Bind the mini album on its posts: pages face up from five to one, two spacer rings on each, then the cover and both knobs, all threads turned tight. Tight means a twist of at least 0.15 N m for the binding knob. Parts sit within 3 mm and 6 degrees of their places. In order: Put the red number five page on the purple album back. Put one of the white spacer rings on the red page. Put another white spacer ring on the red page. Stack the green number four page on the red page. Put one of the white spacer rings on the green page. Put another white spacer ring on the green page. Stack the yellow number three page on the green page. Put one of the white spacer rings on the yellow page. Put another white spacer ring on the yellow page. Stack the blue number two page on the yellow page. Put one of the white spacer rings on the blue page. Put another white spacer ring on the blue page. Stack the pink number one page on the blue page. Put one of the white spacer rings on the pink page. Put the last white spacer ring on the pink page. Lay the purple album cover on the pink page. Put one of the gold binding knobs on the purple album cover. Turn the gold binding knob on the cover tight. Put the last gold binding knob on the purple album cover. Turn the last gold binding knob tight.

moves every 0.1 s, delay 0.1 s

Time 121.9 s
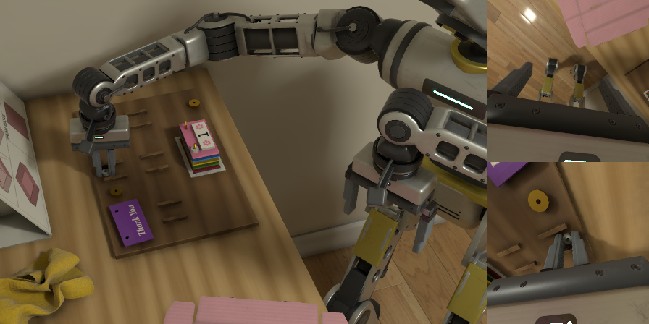C544 R436791544500600500401500489015e494738588 L558730452500600500423500564110e623692426

hold
hold
hold
R500496500
R502489501500502500500
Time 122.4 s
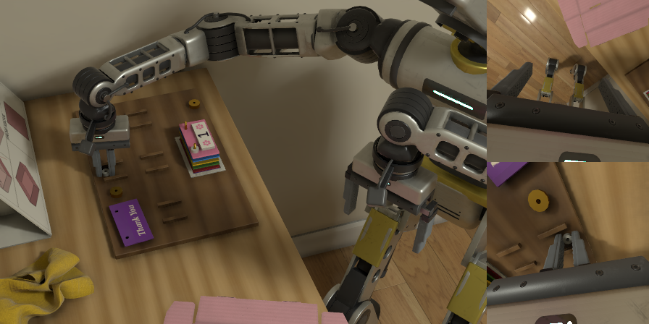C544 R436791544500600500401500489015e493738588 L558730452500600500423500564110e623692426

R508478505500508500500
R516469510500515500500
R527465518500526500500
R538466524500536500500
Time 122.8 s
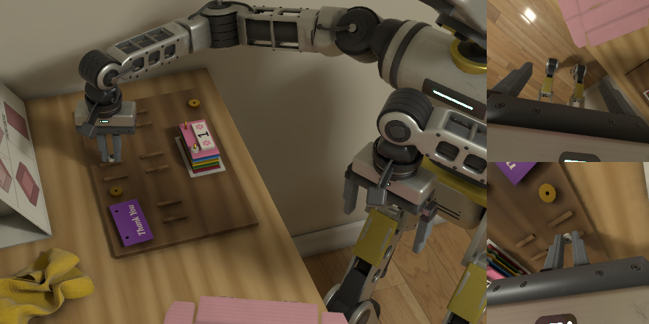C544 R443779548499600500401499512015e496730597 L558731451500600500423500563110e623692426

R544476526500541500500
R547487527500543499500
R548496528500544498500
R547499528499544499500
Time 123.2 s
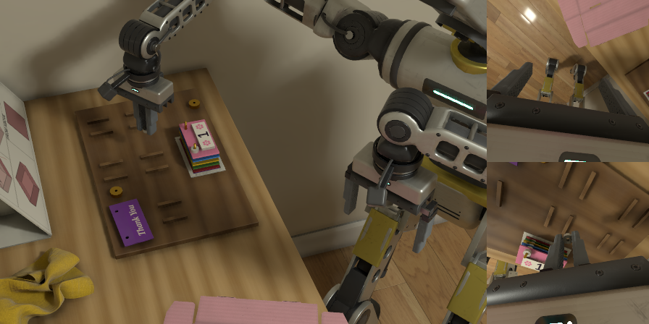C544 R462772559499600501426499567015e508701612 L558730452500600500423500563110e623692426

R542500525499540499500
R535500521499533499500e529471511
R523501514500522499500e519485508
R511500507500511500500
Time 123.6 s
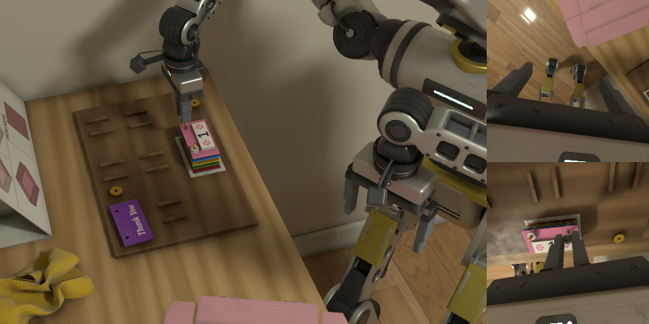C544 R477772567500600500465500594015e520687617 L558730452500600500423500564110e623691426

R504500502500504500500
R501500501
hold
hold
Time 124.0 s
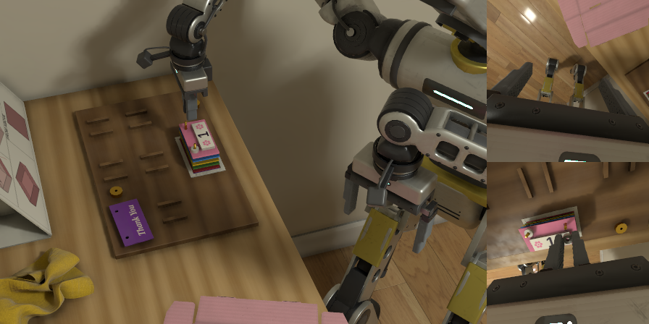C544 R478772568500600500469500595015e522686617 L558730452500600500423500564110e623691426

hold
R499501499
R497502498
R495503497
R494504497
